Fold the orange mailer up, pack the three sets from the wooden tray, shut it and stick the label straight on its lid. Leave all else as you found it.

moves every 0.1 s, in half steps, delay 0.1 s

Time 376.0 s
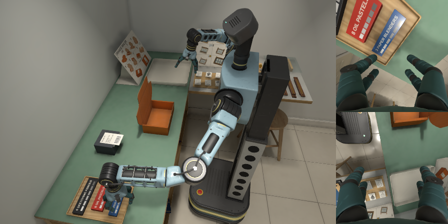C543 R526695560483598506406482530112t519434631i519566631m481566631r481434631e599661595 L440733357500600501593500538061t519539631i519461631m481462631r481538631e519677361

B499510490
B496512488
B492524474
B489539459
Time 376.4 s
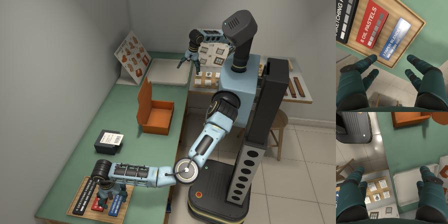C543 R529696559484599505408483535112t519434631i519566631m481566631r481434631e604661587 L434732361500600499594500533061t519539631i519461631m481462631r481538631e512677357

B487549451
B486553448
B487551449
B488544456
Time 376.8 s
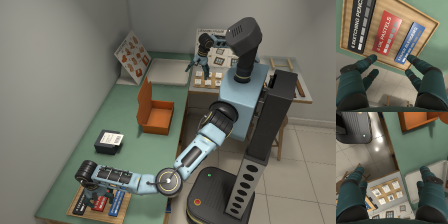C543 R542695543485598509414482548112t519434631i519566631m481566631r481434631e619662565 L419733360500600501598500520061t519539631i519461631m481462631r481538631e497677349

B491532467
B495518481
B497508490
B492512486
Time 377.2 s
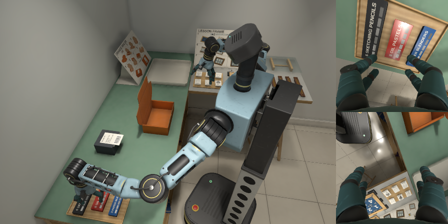C543 R548695535486598510418482555112t519434631i519566631m481566631r481434631e629661546 L410733363500600500599500511061t519539631i519461631m481462631r481538631e484677344

B485524472
B478537458
B473545448
B470550444
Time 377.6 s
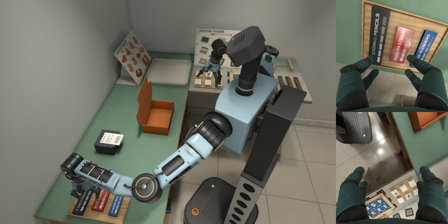C543 R558696525486598511424483562112t519434631i519566631m481566631r481434631e637661531 L405732367500600500600500502061t519539631i519461631m481462631r481538631e478677340

B470549444
B474544450
B479535460
B486523474
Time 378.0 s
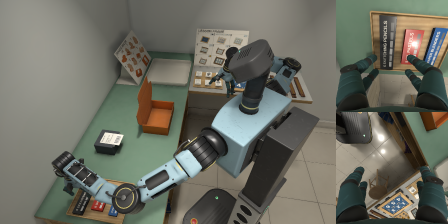C543 R572695503488598513435482574112t519434631i519566631m481566631r481434631e651662497 L396733371500600501599500486061t519539631i519461631m481462631r481538631e464678335

B494509488
hold
hold
hold
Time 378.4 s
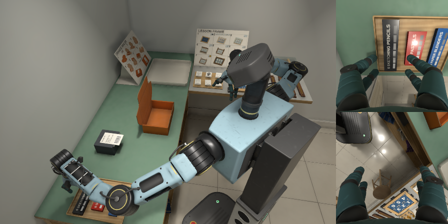C543 R575696500489598513437483576112t519434631i519566631m481566631r481434631e655661486 L394732374500600500598500483061t519539631i519461631m481462631r481538631e459677333

hold
hold
hold
hold
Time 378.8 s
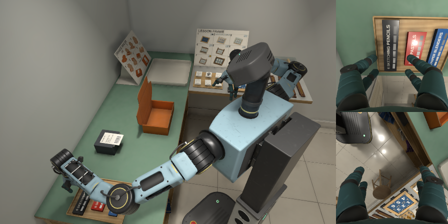C543 R575695499489598514437482576112t519434631i519566631m481566631r481434631e655661487 L394733373500600500599500483061t519539631i519461631m481462631r481538631e460677334

hold
hold
hold
hold
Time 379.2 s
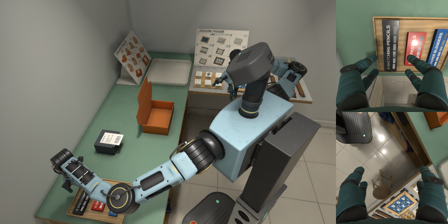C543 R575696500489598513437483576112t519434631i519566631m481566631r481434631e655661487 L394733374500600500598500483061t519539631i519461631m481462631r481538631e460677334

L501522504
L497544510
L496564515
L496570515500502500500
